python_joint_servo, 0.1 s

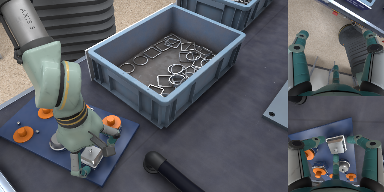R joints 49 109 -110 65 -51 55 -92, 60 -780 32, 8 2 -100, -99 -12 -9, 62, tips 0 -39 142, 34 19 141, -34 19 141. L joints 120 25 -94 89 -105 123 -68, 481 108 377, 0 0 -100, 0 -100 0, 142, tips 0 82 147, 71 -41 147, -71 -41 147. Torso joints 382. Base. Camera 117 -1097 546, 15 67 -73, 98 -21 0
right.servo_j([0.861, 1.899, -1.914, 1.129, -0.886, 0.965, -1.601])
right.gripper.move(0.062)
right.move_thumb(0.000, -0.039, 0.142)
right.move_index(0.034, 0.019, 0.141)
right.move_middle(-0.034, 0.019, 0.141)
left.servo_j([2.098, 0.441, -1.645, 1.550, -1.840, 2.147, -1.183])
left.gripper.move(0.142)
left.move_thumb(0.000, 0.082, 0.147)
left.move_index(0.071, -0.041, 0.147)
left.move_middle(-0.071, -0.041, 0.147)
torso.move(0.382)
base.move(0.000, 0.000, 0.000)

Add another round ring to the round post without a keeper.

right.servo_j([0.767, 1.967, -1.769, 1.197, -0.959, 1.011, -1.547])
right.move_thumb(0.000, -0.040, 0.142)
right.move_index(0.033, 0.019, 0.141)
right.move_middle(-0.033, 0.019, 0.141)
left.servo_j([2.098, 0.442, -1.645, 1.551, -1.840, 2.147, -1.184])
